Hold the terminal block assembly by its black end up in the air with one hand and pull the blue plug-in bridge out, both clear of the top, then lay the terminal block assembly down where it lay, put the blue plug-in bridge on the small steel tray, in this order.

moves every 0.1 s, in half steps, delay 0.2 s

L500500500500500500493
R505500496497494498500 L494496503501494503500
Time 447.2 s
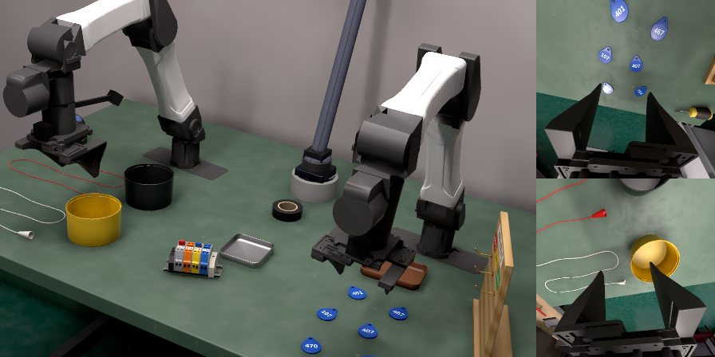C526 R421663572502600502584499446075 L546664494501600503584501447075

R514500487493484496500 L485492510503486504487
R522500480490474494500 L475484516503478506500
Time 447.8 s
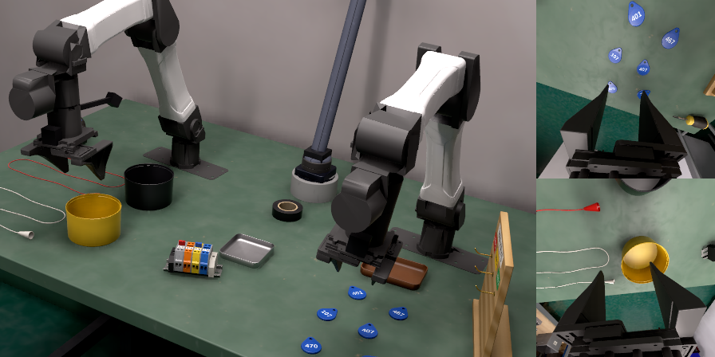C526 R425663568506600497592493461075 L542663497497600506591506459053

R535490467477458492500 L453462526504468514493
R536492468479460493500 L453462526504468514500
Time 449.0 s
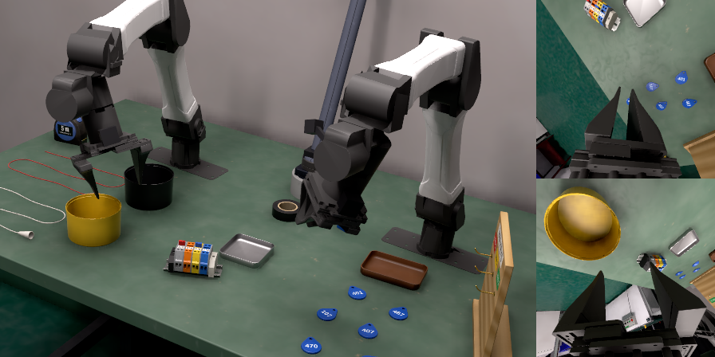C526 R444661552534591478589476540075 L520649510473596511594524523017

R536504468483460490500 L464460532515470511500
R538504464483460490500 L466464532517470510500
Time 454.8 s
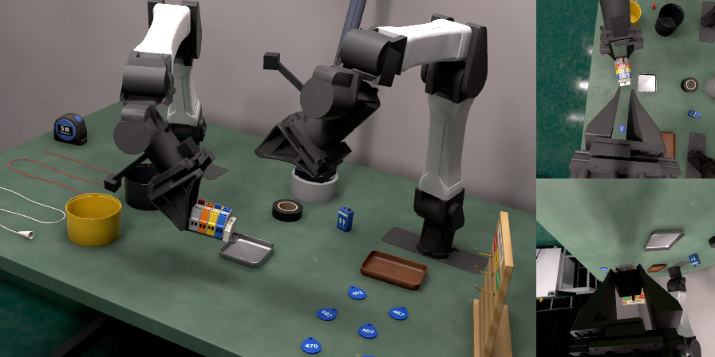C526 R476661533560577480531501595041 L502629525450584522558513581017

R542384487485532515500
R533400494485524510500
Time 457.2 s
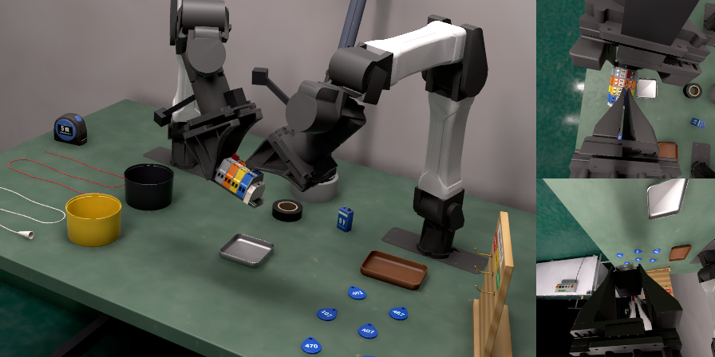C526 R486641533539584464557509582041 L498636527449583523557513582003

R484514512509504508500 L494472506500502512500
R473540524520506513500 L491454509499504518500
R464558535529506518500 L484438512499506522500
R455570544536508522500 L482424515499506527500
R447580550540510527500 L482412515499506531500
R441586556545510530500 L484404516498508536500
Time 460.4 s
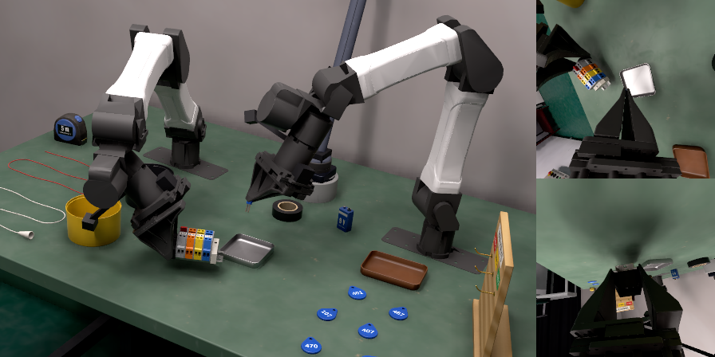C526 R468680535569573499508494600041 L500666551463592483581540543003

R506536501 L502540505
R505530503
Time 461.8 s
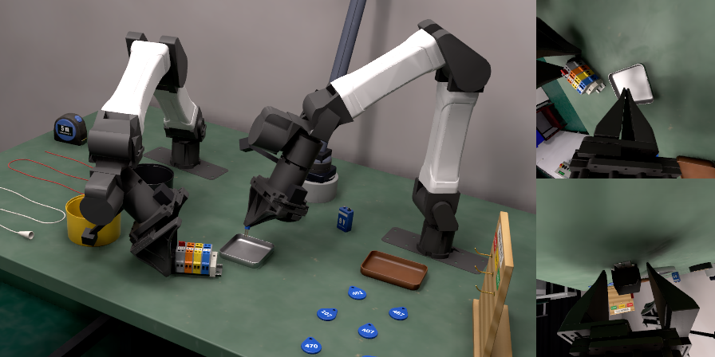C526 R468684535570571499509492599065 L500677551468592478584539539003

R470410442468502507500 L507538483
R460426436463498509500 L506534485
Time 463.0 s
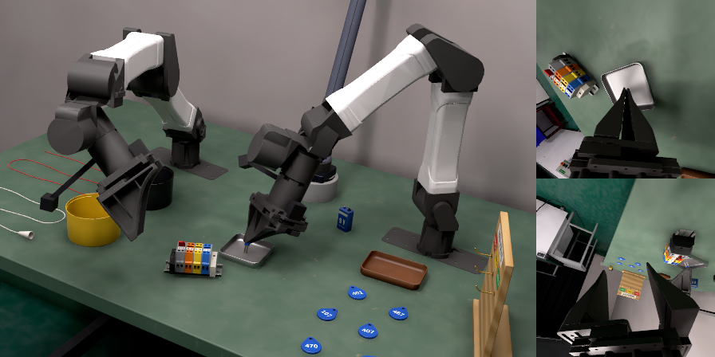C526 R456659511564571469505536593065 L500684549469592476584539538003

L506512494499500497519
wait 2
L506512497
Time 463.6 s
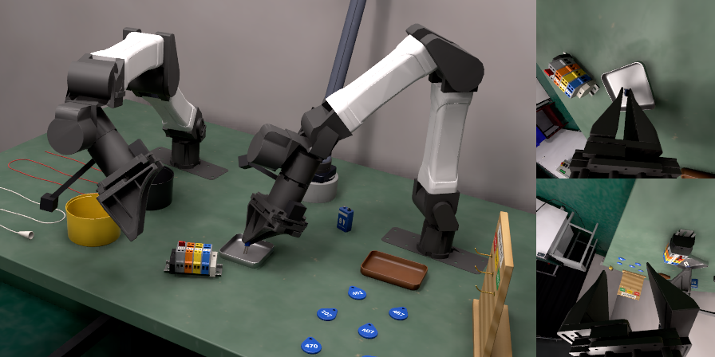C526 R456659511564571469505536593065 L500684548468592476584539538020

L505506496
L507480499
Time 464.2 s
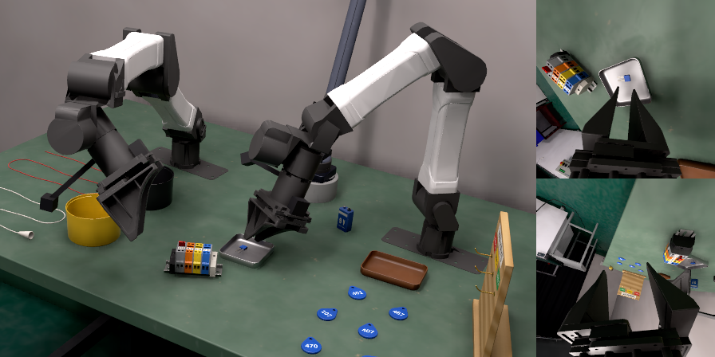C526 R456659511564571469505536593065 L503681549472593476585536538022

L505414507
L505450507
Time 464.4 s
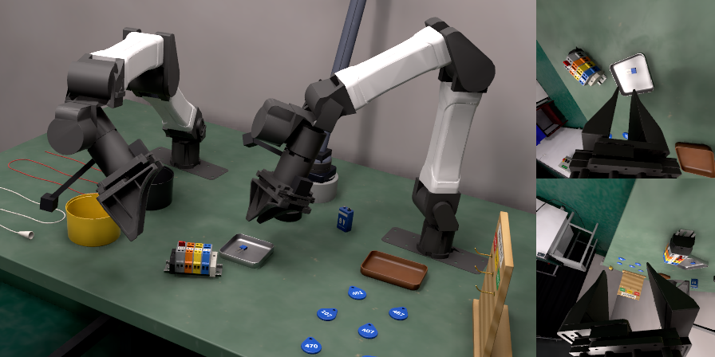C526 R456659511564571469505536593065 L503670549471592476585537538022

hold
hold
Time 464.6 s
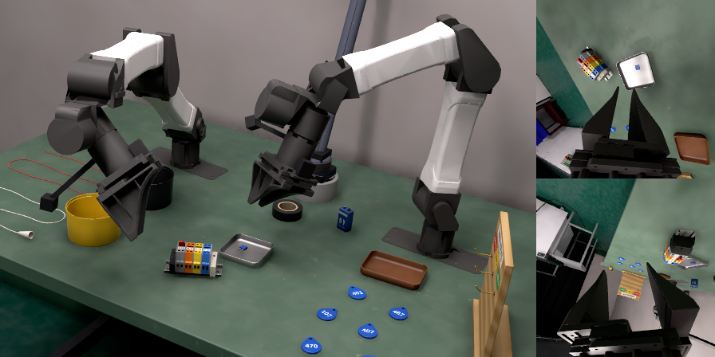C526 R456659511564571469505536593065 L503663550470592476585537538022

hold
hold
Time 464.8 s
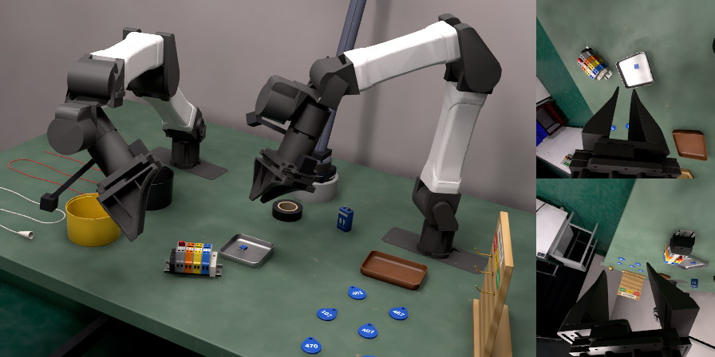C526 R456659511564571469505536593065 L504663550471593476585536538022

hold
hold
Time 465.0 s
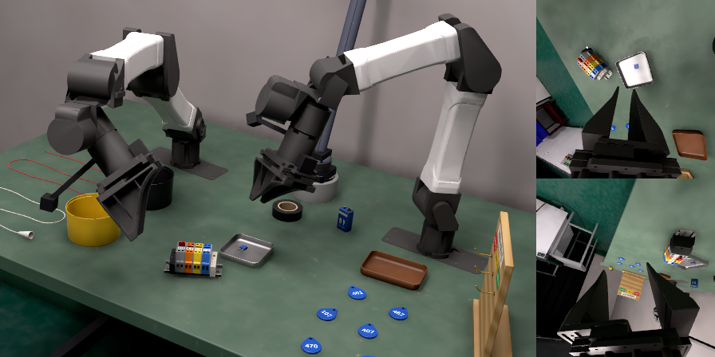C526 R456659511564571469505536593065 L504663550471593476585536538022

hold
hold
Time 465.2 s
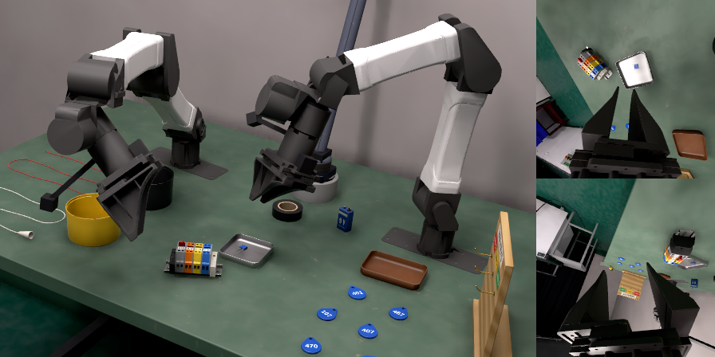C526 R456659511564571469505536593065 L504663550471593476585536538022

hold
hold
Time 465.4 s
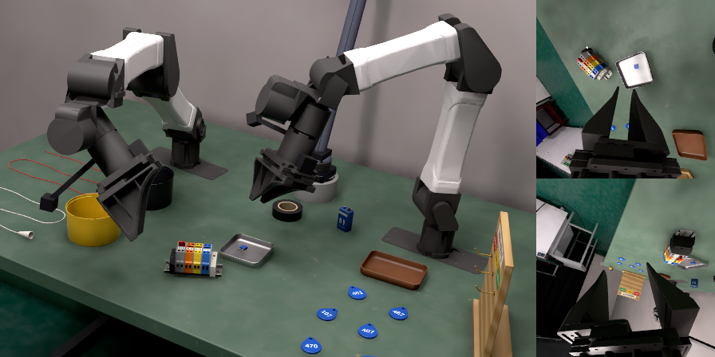C526 R456659511564571469505536593065 L504663550471593476585536538022

done
